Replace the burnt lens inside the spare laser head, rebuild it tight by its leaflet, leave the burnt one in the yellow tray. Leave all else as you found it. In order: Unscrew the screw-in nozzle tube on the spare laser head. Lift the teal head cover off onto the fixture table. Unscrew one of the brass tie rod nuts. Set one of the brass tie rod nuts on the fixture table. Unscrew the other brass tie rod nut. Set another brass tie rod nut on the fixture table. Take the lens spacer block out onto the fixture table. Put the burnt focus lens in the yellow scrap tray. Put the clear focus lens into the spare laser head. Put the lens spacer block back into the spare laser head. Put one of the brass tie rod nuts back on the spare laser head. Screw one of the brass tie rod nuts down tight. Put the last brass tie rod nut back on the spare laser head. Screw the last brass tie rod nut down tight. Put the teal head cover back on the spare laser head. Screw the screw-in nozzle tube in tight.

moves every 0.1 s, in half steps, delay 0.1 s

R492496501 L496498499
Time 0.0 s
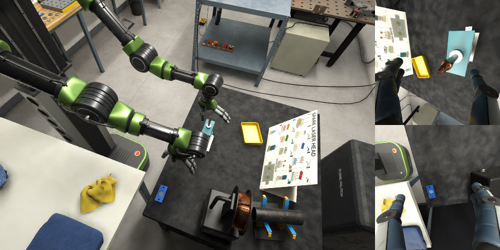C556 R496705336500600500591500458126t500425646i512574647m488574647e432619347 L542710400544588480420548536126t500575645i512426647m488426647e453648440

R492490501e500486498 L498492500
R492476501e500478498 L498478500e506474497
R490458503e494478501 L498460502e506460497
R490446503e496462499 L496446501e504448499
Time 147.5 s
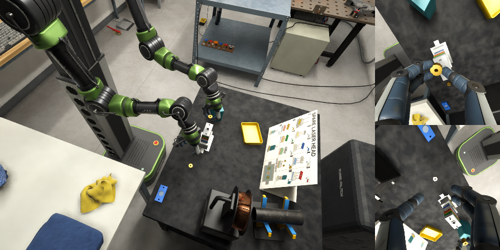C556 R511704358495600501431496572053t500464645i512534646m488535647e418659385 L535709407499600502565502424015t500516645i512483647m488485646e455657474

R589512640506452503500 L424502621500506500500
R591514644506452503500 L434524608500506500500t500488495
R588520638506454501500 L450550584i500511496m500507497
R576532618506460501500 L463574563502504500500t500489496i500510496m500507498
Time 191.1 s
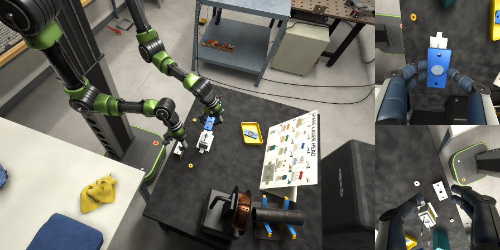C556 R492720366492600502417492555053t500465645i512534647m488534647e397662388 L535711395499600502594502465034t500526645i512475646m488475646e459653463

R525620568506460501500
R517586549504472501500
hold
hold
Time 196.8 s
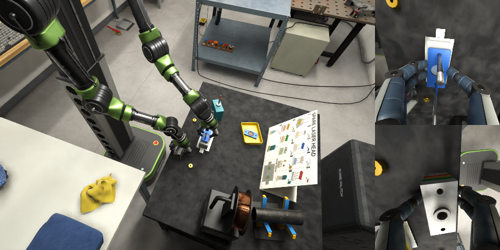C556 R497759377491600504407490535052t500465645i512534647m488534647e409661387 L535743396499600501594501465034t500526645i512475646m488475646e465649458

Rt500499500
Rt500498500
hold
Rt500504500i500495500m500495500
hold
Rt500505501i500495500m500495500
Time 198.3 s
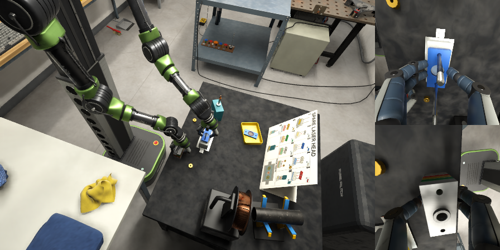C556 R497760377491600504407490535033t500475644i512526646m488526646e409661387 L535743396499600501594501465034t500526645i512475646m488475646e465649458

Rm500472489
Ri500472490
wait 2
Lt500491498i500508498m500508498
Lt500499500i500501500m500501500
L498496502t500501500i500499500m500499500
L498492502t500503500i500497500m500497500
L498464502t500503500i500496500m500496500
L498434500t500507500i500493500m500493500
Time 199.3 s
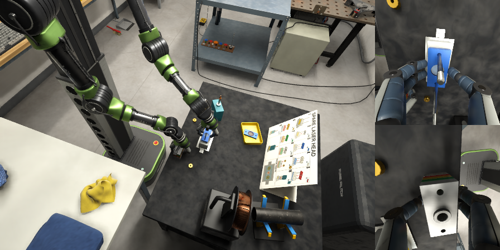C556 R497760377491600504407490535033t500476644i512526646m488526646e409661388 L535741396499600501594502465041t500529645i512471647m488471647e464650458

L498408502
L498398502
L498390502500496500500
L500388502500492500500
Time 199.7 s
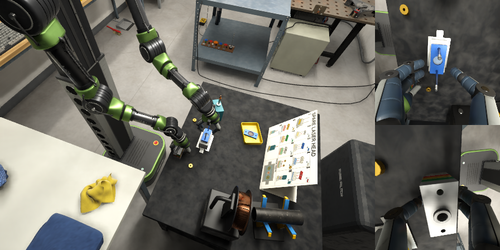C556 R497760377491600504407490535033t500475644i512526646m488526646e409661387 L535727396499600500594501465052t500535645i512466647m488466647e460652462

R500490500 L497400504500480500500
R500480500 L495416509500466498500
R500458500 L489438519489446490500
R498438502 L483456532478426483500
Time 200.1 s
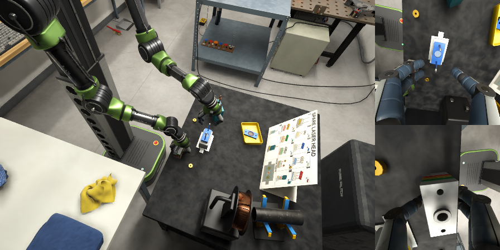C556 R497758377491600504407490535033t500475644i512526646m488526646e408661388 L534710397501600499598499483052t500535645i512466647m488466647e457654464

R498414502 L475472549467404479500
R497402504 L471480561458386480500
R498392502 L470488569454372485500
R500388502 L470492572450366493500
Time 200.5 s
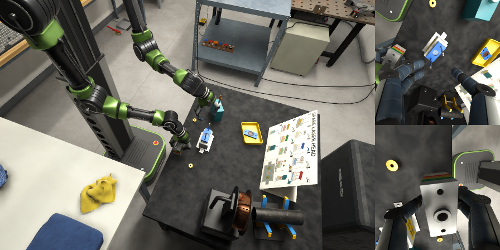C556 R497745377491600503407491535033t500475644i512526646m488526646e403662388 L531706404516597484593491535052t500535645i512466647m488466647e450658471

R502384500 L471496575447366501500
R502384500 L472500573444368508500
R505390505 L472506569441372514500
R513398510500498502500 L473510565441376518500
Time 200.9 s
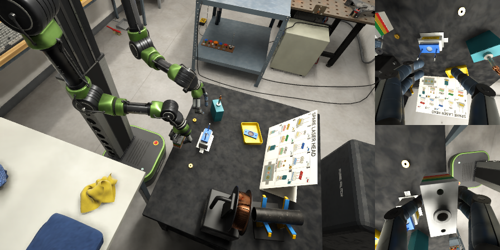C556 R497724377491600504407491535033t500475644i512526646m488526646e399662388 L526705417535589471532517593052t500535645i512466647m488466647e443661480

R524410514 L474514559440380522500
R536422519 L476518555440382528500
R549438523 L479524548439382532500
R563450529 L482530542440384536500
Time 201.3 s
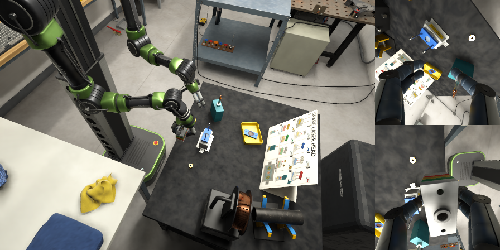C556 R501711379491600503406490534033t500475644i512526646m488526646e403662388 L522708425544584468472546584052t500535645i512466647m488466647e440662485

R576466535 L485536536442384542500
R587478543 L488540531445382547500
R604488549502500500500 L490544525446380551500
R616496555 L491550521450380552500
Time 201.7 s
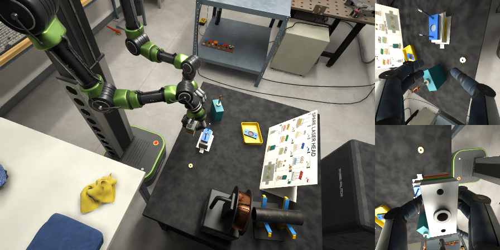C556 R514707385490599503406490534033t500475644i512526646m488526646e415660389 L520714431545584471419552526052t500535645i512466647m488466647e437662489

R610504552 L492556515456378554500
R591512543 L495560509460374555500
R557526528 L497562504468372558500
R530538514 L498564500478370559500
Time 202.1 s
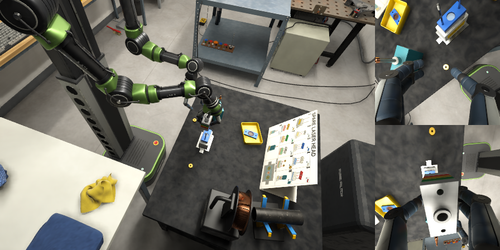C556 R534709394489599504407489534033t500475644i512526646m488526646e436652392 L520725433534592480420517443052t500535645i512466647m488466647e436662490

R509550505 L498564498488368559500
R502554500t500531485 L498566498498366556500
R498538500 L499566496507366551500
R498518500 L501566496514366544500
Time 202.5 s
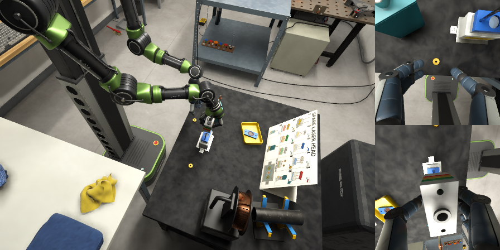C556 R535717395490599504407489534033t500475644i512526646m488526646e438651392 L519736434514599493472497404052t500535645i512466647m488466647e439662489

L501564496510370530500
L498560498506376515500
L496544497502406502500
L496524499501446496500
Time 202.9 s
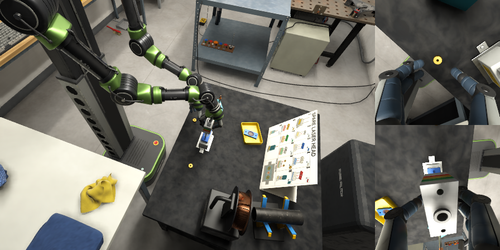C556 R535719395490599504406489534033t500475644i512526646m488526646e438651392 L520747433496600503546504411052t500535645i512466647m488466647e442661487

hold
hold
hold
hold
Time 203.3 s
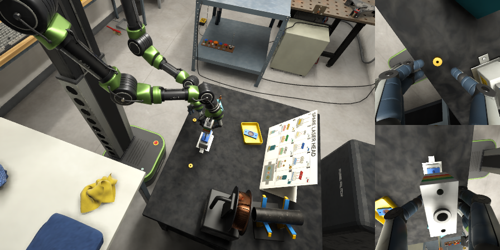C556 R535719395490599504406489534033t500475644i512526646m488526646e438651392 L520749433498600502559503419052t500535645i512466647m488466647e440662487

hold
hold
R496494499 L496498499
hold
hold
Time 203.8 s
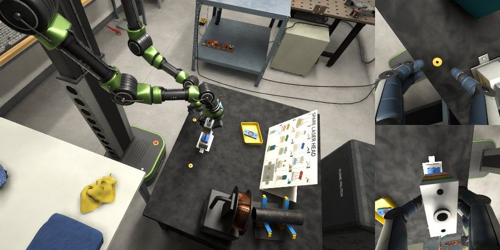C556 R535719395490599504406489534033t500475644i512526646m488526646e438651392 L520749433498600502559503419052t500535645i512466647m488466647e440662487

hold
R498504500 L498498500t500495500i500505500m500505500
R498510500
R498514500 Lt500495500i500505500m500505500
R498512500498500500500 Lt500495500i500505500m500505500
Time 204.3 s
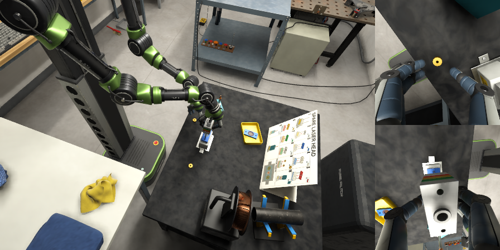C556 R535720395490599504406489534033t500475644i512526646m488526646e438651392 L519749433498600502559503419046t500532645i512469647m488469647e440662487

R498512500 Lt500496499i500504499m500504499
R498510500 Lt500498500i500503500m500503500
Lt500494499i500505499m500505499
Lt500501500i500499500m500499500
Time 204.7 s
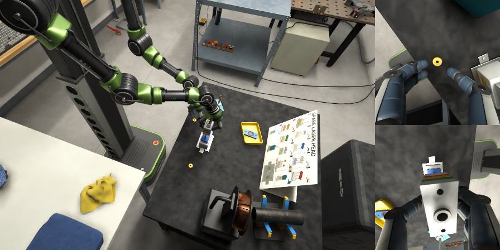C556 R535723395490599503407490534033t500475644i512526646m488526646e439651392 L519749433498600502559503419036t500527645i512474646m488474646e440662487

Lt500501500i500499500m500499500
Lt500502501
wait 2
R498500502
R498504502
R498508502t500531486i500472489
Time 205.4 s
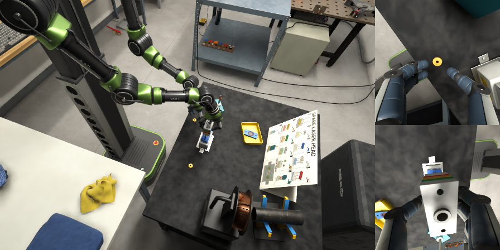C556 R535723395490599503407490534033t500475644i512526646m488526646e439650392 L519749433498600502559503419036t500527646i512474646m488474646e440662487

R498508500
hold
hold
hold
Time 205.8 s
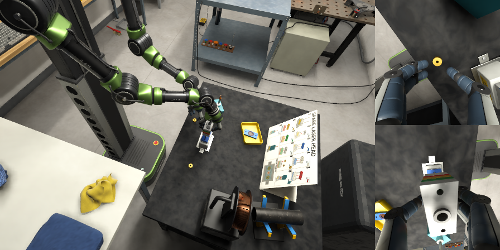C556 R535725395490599503407490534033t500475644i512526646m488526646e439650393 L519749433498600502559503419036t500527646i512474646m488474646e440662487

R496518499
R496538499
R496554499
R498556500
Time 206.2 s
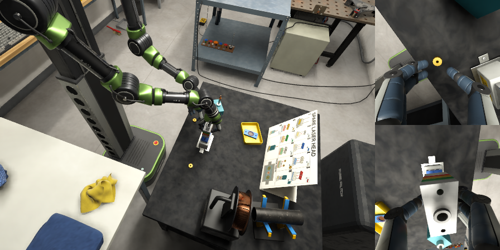C556 R535731395490599503407489534033t500475644i512526646m488526646e441649393 L519749433498600502559503419036t500527646i512474646m488474646e440662487

R498550500
R498540502
R498522500
hold
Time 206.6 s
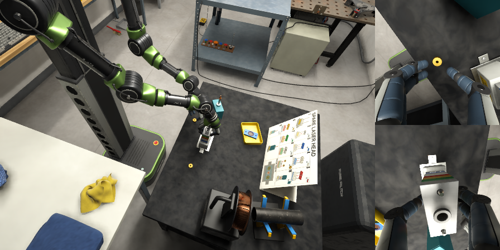C556 R535738395490599503407489534033t500475644i512526646m488526646e444647393 L520749433498600502559503419036t500527646i512474646m488474646e440662487

hold
hold
hold
hold
L498520500i500501501m500501501
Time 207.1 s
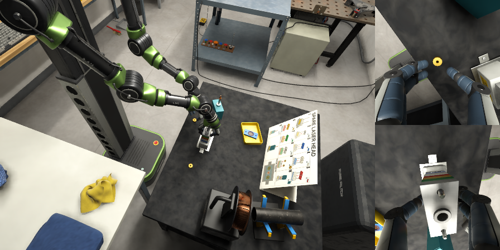C556 R535739395490599503406490534033t500475644i512526646m488526646e445647393 L519749433498600502559503419036t500527646i512474646m488474646e440662487

L498540502
L498550502
L500544500
L498536500
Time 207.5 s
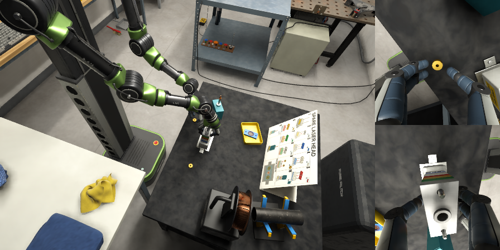C556 R535739395490599503406490534033t500475644i512526646m488526646e445647393 L519756433498600502559503419035t500527646i512475647m488475647e443661485

L498528500
L498518500
hold
hold
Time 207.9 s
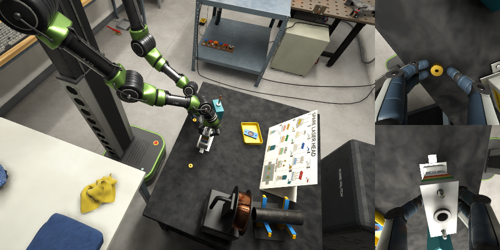C556 R535739395490599503406490534033t500475644i512526646m488526646e445647393 L520760433498600502559503419035t500527646i512475647m488475647e445661484

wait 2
Lt500495500i500506500m500506500
hold
Lt500495500i500506500m500506500
Lt500495500i500506500m500506500
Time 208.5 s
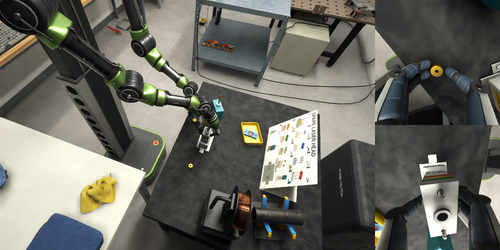C556 R535739395490599503406490534033t500475644i512526646m488526646e445647393 L520760433498600502559503419025t500522646i512480647m488480647e445661484

Lt500495500i500506500m500506500
Lt500495500i500506500m500506500
Lt500499499i500502499m500502499
Lt500494498i500505498m500505498
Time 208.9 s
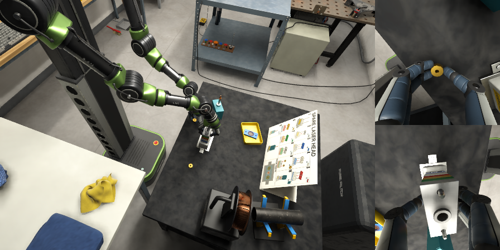C556 R535739395490599503406490534033t500475644i512526646m488526646e445647393 L520760433498600502559503419018t500519646i512484648m488484648e445661484

Lt500488495i500509496m500509496
Lt500484493i500512495m500512495
Lt500485494
Li500512495
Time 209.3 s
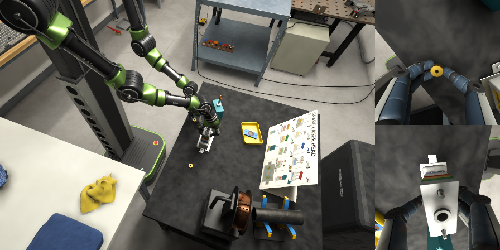C556 R535739395490599503406490534033t500475644i512526646m488526646e445647393 L520760433498600502559503419015t500517644i512485647m488485646e445661484

Lt500487495i500513495
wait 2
R496500499t500516495i500485496m500485496 L498486500
Rt500500501i500499500m500499500 L498472500
R496498499t500499500i500501500m500501500 L498440500
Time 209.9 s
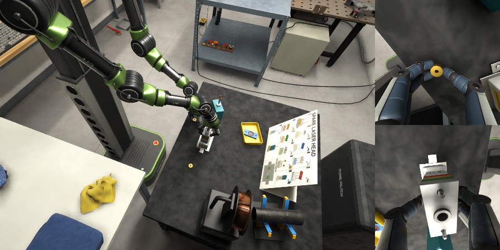C556 R535739395490599503406490534035t500474644i512527646m488527646e445647393 L520758433498600502559503419015t500517644i512485647m488486646e444661485

R498492500t500498500i500502500m500502500 L498410500
R498462500t500497500i500503500m500503500 L500376500500498500500
R498428500t500494500i500506500m500506500 L498356500500496500500
R498398502t500494500 L498344498500494500500
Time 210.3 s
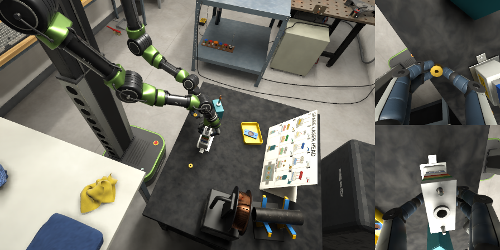C556 R535734395490599503407490534043t500470645i512530646m488530647e442649393 L520740433498600502560502420015t500517644i512485647m488486646e438662489

R496386501 L499342494500494500500
R496382499t500497501 L506354483500494502500
R493386493500502500500 L519372464
R480404467500504500500 L535402440502496502500
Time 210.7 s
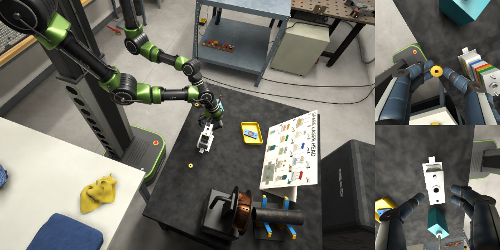C556 R535715395491600503407490534051t500465645i512534646m488534646e437651392 L521716431498600501562502422015t500517644i512485647m488486646e437662489

R463430436500508500500 L548430416502496500500
R438458394498512500500 L565462386502494500500
R420478366498514498500 L575486367500494500500
R415498359498514498500 L565514380
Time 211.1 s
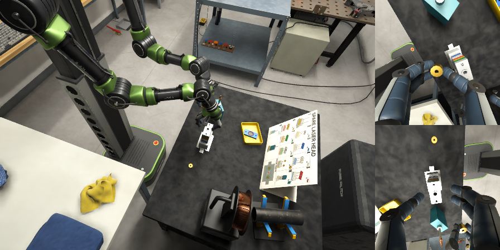C556 R529706383492600503408491539052t500465646i512534646m488534646e432654389 L530707417498600502564503423015t500517644i512485647m488486646e447660481

R421514370498514498500 L546536414
R436534396496514497500 L523558455498498498500
R449556420496512497500 L508568483
R461582444496512497500 L500554500
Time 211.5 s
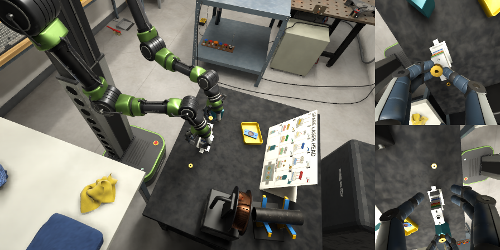C556 R516709362494600503412493546052t500465646i512534646m488534646e420658384 L538714403497600502565504425015t500517644i512485647m488486646e460655470

R473604462496512497500 L499530504
R485624480496512497500
R493638491497512495500
R496644499499512496500
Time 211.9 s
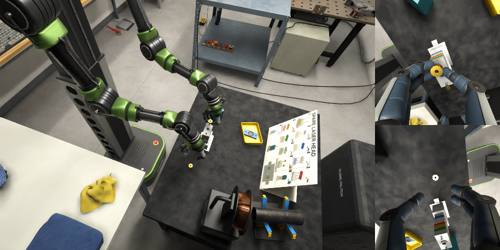C556 R512727355495600502415495552052t500465646i512534646m488534646e416659383 L538719403498600502566502425015t500517644i512485647m488486646e460655469

R496636501499512496500
R497594504
R497548504
hold
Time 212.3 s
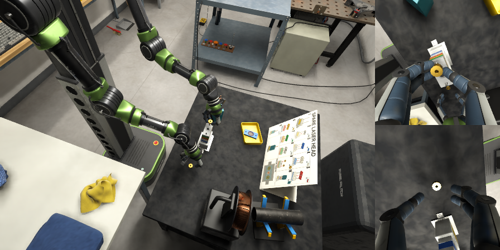C556 R512748355497600502418496558052t500465646i512534646m488534646e422658382 L538720403498600502566502425015t500517644i512485647m488486646e460655469

hold
hold
hold
Rt500505500i500495500m500495500 L496506499
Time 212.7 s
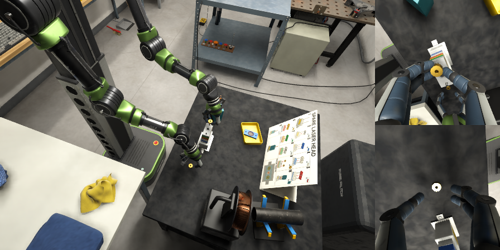C556 R512749355497600502418497558052t500465646i512534646m488534646e422658382 L538719403498600502566502425015t500517644i512485647m488486646e460655469

L496512499
Rt500505500m500495500 L496518499
Rt500505500i500495500m500495500 L498516502
Rt500509498i500494499m500494499 L498514502
